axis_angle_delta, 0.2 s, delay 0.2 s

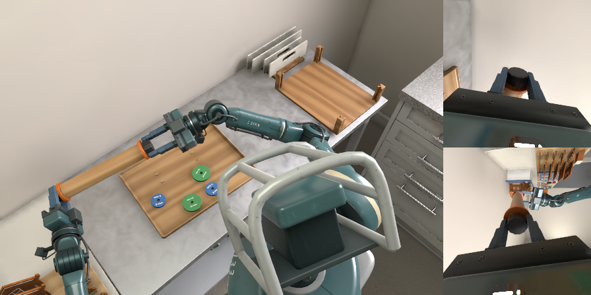R 547 -63 291, 38 90 -23, -91 32 -27, 39. L 652 192 228, 91 -40 -8, 16 18 97, 39. Base. Camera -37 241 1148, 41 -41 -81, -73 -68 -2

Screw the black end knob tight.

right position: -0.1 -0.1 0.0; rotation: 0.33 0.93 -0.18 6.0; gripper: 5.0
left position: 0.0 0.0 0.1; rotation: -0.99 0.13 0.05 0.9; gripper: 2.7
